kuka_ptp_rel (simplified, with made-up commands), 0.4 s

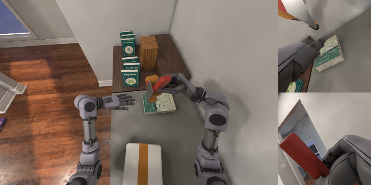R joints 18 14 132 72 -64 42, 486 -87 394, -4 97 -24, 92 13 37, 16, tips 14 26 124, 21 57 125, 5 57 125, -12 43 55, -28 40 51. L joints 17 1 114 49 -102 -47, 490 125 130, 8 -22 -97, -33 92 -23, 30, tips 56 -104 75, 30 -143 97, 5 -153 102, -20 -144 97, -44 -123 85. Torso joints 418. Base. Head 0 58. Camera 229 0 747, 53 0 -85, 0 -100 0

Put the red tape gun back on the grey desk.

R: PTP_REL {A1 -1.20, A2 -3.31, A3 -0.99, A4 -19.07, A5 -4.50, A6 5.20}
R: GRIP(0.0)
L: GRIP(29.1)
